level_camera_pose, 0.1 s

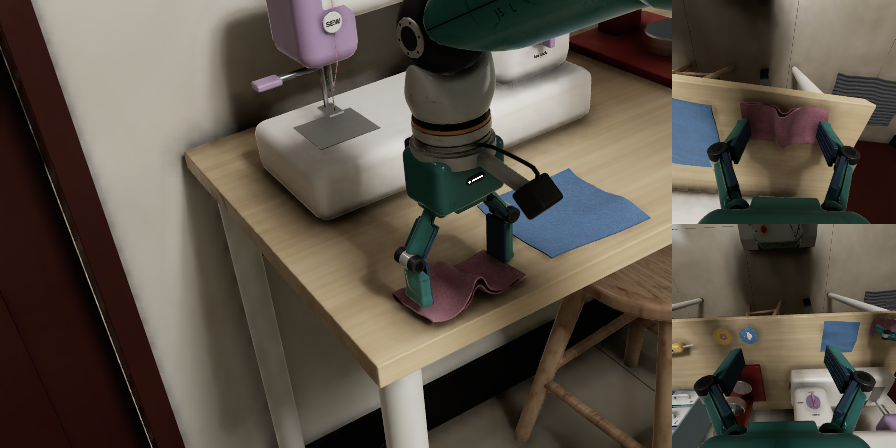R 388 225 682, 0 100 0, -88 0 -47, 96. L 55 443 579, 0 100 0, -83 0 -55, 82. Camera 1214, -7 54 84, 99 13 0
R597556420500600500412500453096 L514611395500600500417500445082

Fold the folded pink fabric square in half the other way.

L514613395500600500417500445076
